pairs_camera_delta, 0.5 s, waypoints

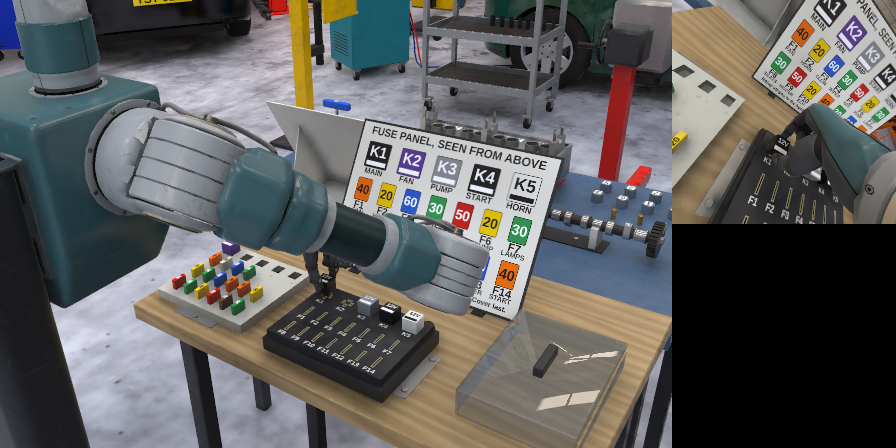R -19 101 1265, 4 88 47, 59 -40 70, 13, tips 15 27 124, 15 65 126, 7 45 62, -10 43 56, -22 42 51. Base. Camera 1610, -4 -88 -47

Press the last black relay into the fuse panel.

position x=+0 y=+6 z=+2 grip=-13 thumb thumb_x=+1 thumb_y=+14 thumb_z=-4 index index_x=+2 index_y=-14 index_z=-4 middle middle_x=+0 middle_y=+0 middle_z=+0 ring ring_x=+0 ring_y=+0 ring_z=+0 little little_x=+1 little_y=+0 little_z=+0 | base forward=+0 left=+0 turn_left=+0.0
